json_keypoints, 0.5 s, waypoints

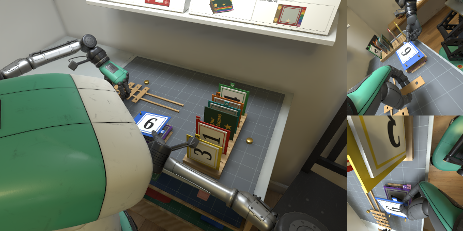R 355 221 71, 32 94 -14, 2 -15 -99, 0, tips 16 39 124, 17 54 126, 6 45 63, -10 43 56, -22 42 51. L 352 467 88, 0 0 -100, -42 91 0, 20, tips 15 -28 124, 24 -63 125, 6 -63 125, -10 -43 56, -22 -41 51. Base. Camera 142 -237 667, 38 59 -71, 81 -59 -6
{"right": {"points": [317.4, 108.8, 87.3, 355.2, 222.9, 80.5, 355.5, 219.9, 60.7], "thumb": [15.5, 38.8, 124.1], "index": [16.6, 53.7, 125.7], "middle": [6.4, 45.2, 63.0], "ring": [-9.9, 43.1, 55.8], "little": [-22.1, 42.1, 50.7]}, "left": {"points": [351.8, 466.9, 207.6, 343.2, 485.5, 87.7, 360.0, 449.1, 87.6], "thumb": [15.3, -28.2, 124.3], "index": [24.0, -63.3, 125.3], "middle": [6.3, -63.4, 125.0], "ring": [-10.0, -42.5, 56.0], "little": [-22.3, -41.3, 51.0]}, "base": [0.0, 0.0, 0.000]}

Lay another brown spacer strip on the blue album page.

{"right": {"points": [316.6, 108.4, 69.2, 354.4, 222.5, 62.4, 354.9, 219.4, 42.7], "thumb": [15.5, 35.8, 124.3], "index": [16.5, 56.5, 126.0], "middle": [6.4, 44.6, 63.5], "ring": [-10.0, 43.2, 55.7], "little": [-21.7, 42.1, 50.8]}, "left": {"points": [351.9, 466.2, 212.1, 346.5, 478.0, 92.1, 357.0, 455.2, 92.0], "thumb": [16.2, -36.2, 122.3], "index": [22.8, -59.7, 124.1], "middle": [6.1, -60.1, 123.8], "ring": [-10.0, -42.7, 55.8], "little": [-22.0, -41.3, 50.9]}, "base": [0.0, -0.1, 0.000]}
